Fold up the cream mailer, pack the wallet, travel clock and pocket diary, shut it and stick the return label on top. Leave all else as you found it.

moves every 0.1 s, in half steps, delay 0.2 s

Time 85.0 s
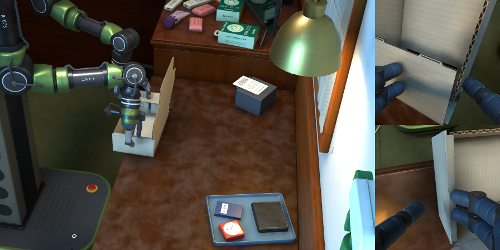C538 R467791609505597522517478596028t500477645i512523646m488522646e384724598 L465795672543590497410544505066t500537645i512453646m488455646e385723718

Rm500499501 L487488506
L485484508501502504500m500508500
L484482514500514498500t500505500i500503500m500500501
L485482522497526492500i500500501
L487486524497532490500m500497500
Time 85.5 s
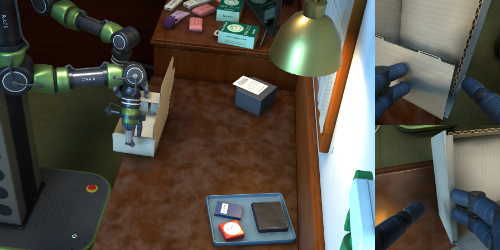C538 R467791609504597522517477596028t500477645i512522647m488522647e384725598 L464794673541591497409541505058t500536645i512460646m488463646e384723718

hold
hold
Rm500499500
hold
hold
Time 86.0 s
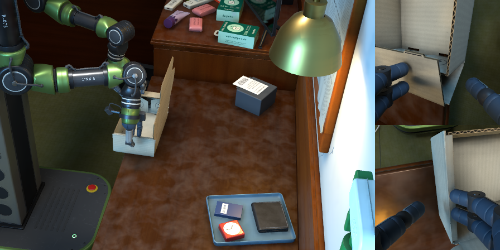C538 R467791609505597522517477596028t500477645i512522647m488522647e384724598 L462791676544589489413546518064t500541645i512460647m488460646e378721720

R500500500500500500500
hold
Rm500499500
Ri500499500 Li500500499
hold
Rm500501500
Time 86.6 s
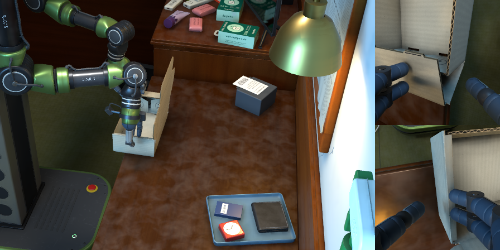C538 R467791609504597523517477596027t500477645i512521647m488522647e384725598 L462791676544589489413546518064t500541645i512460647m488460646e378721721

Ri500500499
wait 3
R498502500i500501500
R496508499498500500500 L497498504499506496500
R492514499496500501500m500499499 L495496509499512494500
R492514499m500499500 L493496511497516492500
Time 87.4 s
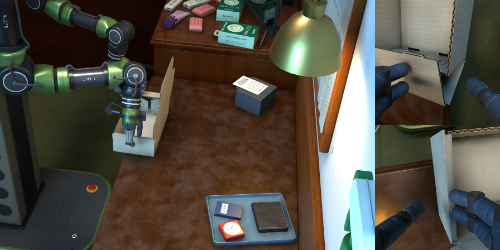C538 R468791609505597522517477596028t500477645i512521646m488522647e384724598 L462791676544589489413546518064t500541645i512460646m488460646e378721721

Ri500500501 L493496511497518492500
L492496515497526490500
L492494519496536486500
L493492523494542485500
Ri500500502 L491492525494546483500
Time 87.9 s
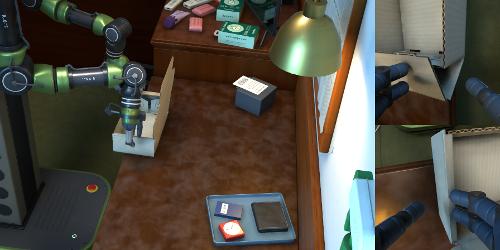C538 R468791609505598521517478596028t500477645i512522646m488523646e384724598 L461791678547587483417550526064t500541645i512460646m488460646e374719722

Rm500498501 L491492527494548483500
L493492527494548483500
Ri500501502 L501494524494548485500
Ri500501502 L511498519494548487500
L524502515495550491500
